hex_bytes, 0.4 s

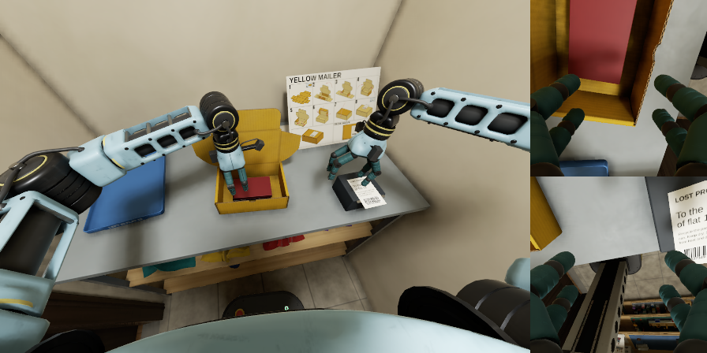R 237 401 318, -18 97 -15, 98 16 -11, 79, tips 18 -46 131, 19 49 131, -19 49 131, -19 -49 131. L -87 428 324, 4 100 -1, 27 -2 -96, 65, tips 19 39 131, 19 -42 131, -19 -42 131, -19 42 131. Base. Head -6 52. Camera 1392, 0 79 61, 100 0 0

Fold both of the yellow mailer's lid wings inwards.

8B97267EAA865F9AD398F8008C37FF80075E7FF80075E7FF8008A17FF5667547726FE8FC124BC180074A8028008AF8028008B180280074F802800800800800800
